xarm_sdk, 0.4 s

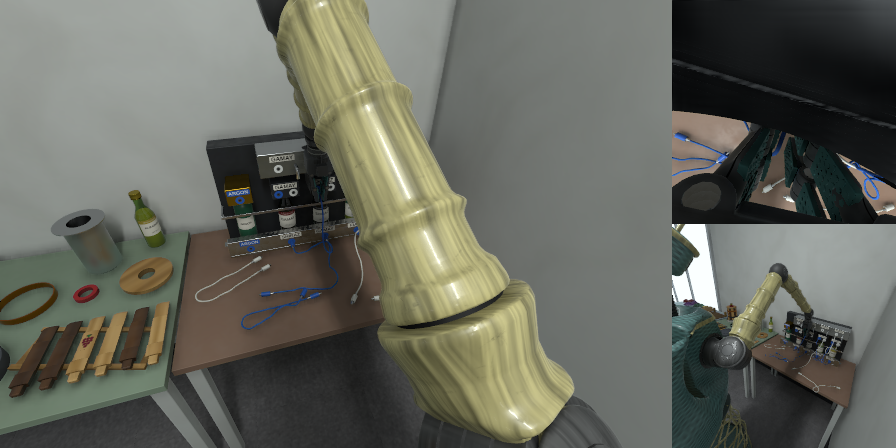R 783 -589 249, 9 -5 -99, -44 -90 1, 14. Base. Head -42 37. Camera 116 -60 762, 59 -53 -60, -67 -74 0
arm.set_servo_cartesian([783.3, -589.4, 248.8, 179.4, -6.0, -25.8])
arm.set_gripper_position(103)
base.move(0.0, 0.0, 0.0)
head.move(-42.1, 37.0)

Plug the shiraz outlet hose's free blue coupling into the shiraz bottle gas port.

arm.set_servo_cartesian([781.3, -587.9, 249.0, 179.5, -5.7, -25.9])
arm.set_gripper_position(180)
base.move(0.1, 0.0, 0.0)
head.move(-41.9, 37.0)
